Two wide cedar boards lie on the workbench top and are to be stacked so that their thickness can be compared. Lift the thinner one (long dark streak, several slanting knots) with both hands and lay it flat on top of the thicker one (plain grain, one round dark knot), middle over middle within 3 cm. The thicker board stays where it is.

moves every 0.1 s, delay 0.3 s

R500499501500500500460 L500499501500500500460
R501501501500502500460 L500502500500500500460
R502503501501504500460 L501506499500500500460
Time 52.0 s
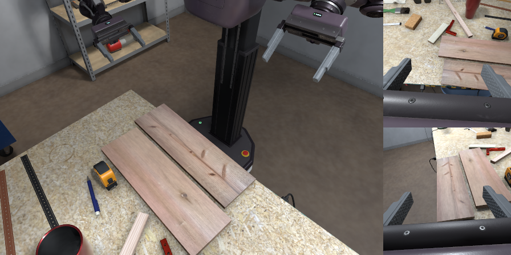C548 R453621441562534429423508436110e431615560 L556587371449563442428506569110e641581450

R503507500503508500500 L501513497501501500500
R505511499505513500500 L500521494501501500460
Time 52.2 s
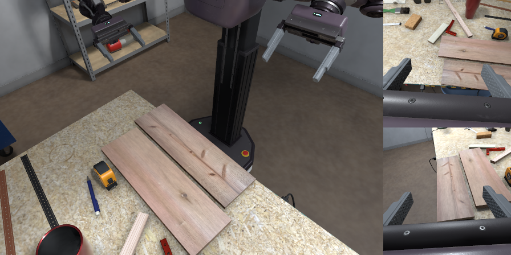C548 R453621441562534429423508437110e431615559 L556587371449563442428506570110e641581450

R506514499505516501460 L499527491501501500460
R506514499505516501460 L500528491502501500460
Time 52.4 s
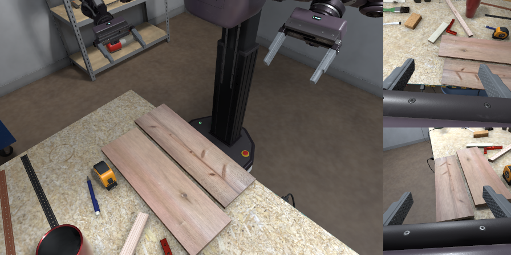C548 R453622441559535427420509440109e432616561 L556589370449563442429506570093e641581450

R506514499506516500460 L500528491502501499460e500501498
R505514499506517500460 L499527491501501499460e500502498
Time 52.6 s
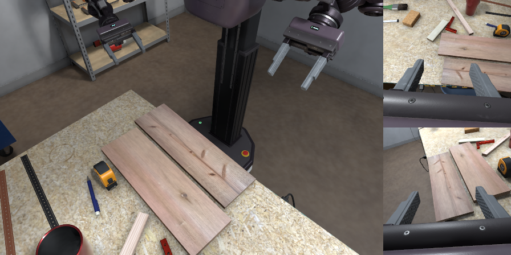C548 R455626440548539421413511453073e436618565 L555596367448564444429505571057e641581452

R505515500505517500460 L499527491501501500472e499500497
R505515501505516500470 L500527491502501500500e500499496
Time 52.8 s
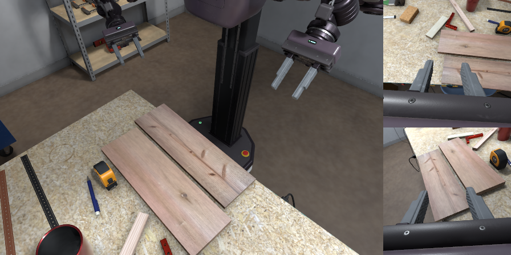C548 R456628440540542419409512461051e438618567 L555601366448565445430504571035e641581453

R506515501506516500500 L499527492e499500494
R505514501506517501500 L499527492501501499500
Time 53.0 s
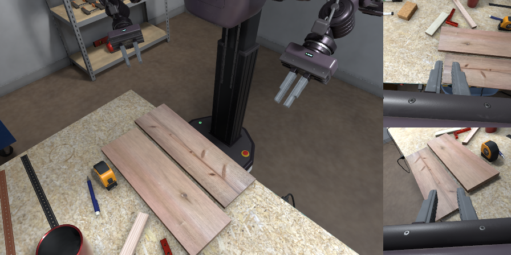C548 R457631439529546416404514474023e440620569 L555607363448566446430504572006e641582452

R505514501506517501500 L499527491502501499500
R505514501505517501500 L499527491502501500500
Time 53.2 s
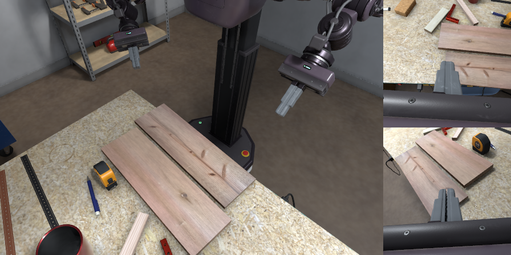C548 R458635439519549415402515487000e444622570 L555614361447567447431502572000e641581451

R505515501505517500500 L499527491501501500500e499502491
R505515502506517500500 L500527492501501500500
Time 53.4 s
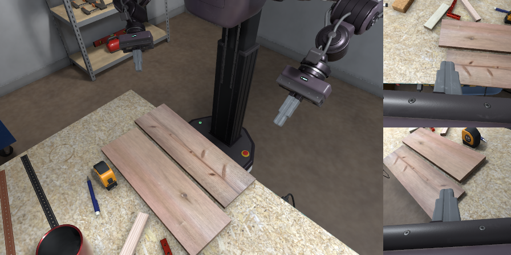C548 R459638439508553416401515500000e447624570 L554620359447568449432502573000e641581450

R505512502505515501500 L500524493502501500500
R504510502504512501500e495501493 L499521494
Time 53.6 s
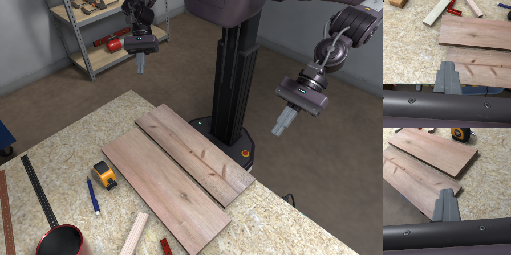C548 R460641439497557418402514514000e452627570 L554626356447569450432501574000e641580447

R503509502504511500500e477496485 L498518494501501499500
R502508501503511500500e467494474 L499516495
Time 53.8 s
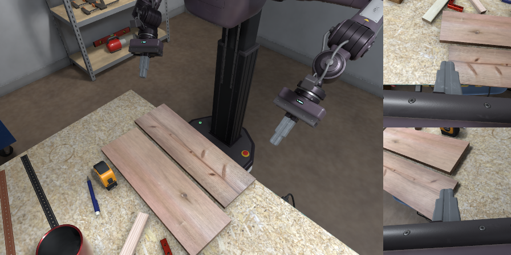C548 R462645439487560421404513526000e457630569 L554633354446569451433500574000e641581445

R501508502503510500500e463492465 L499514496
R503508503503510499500e461489455 L500513496501500500500
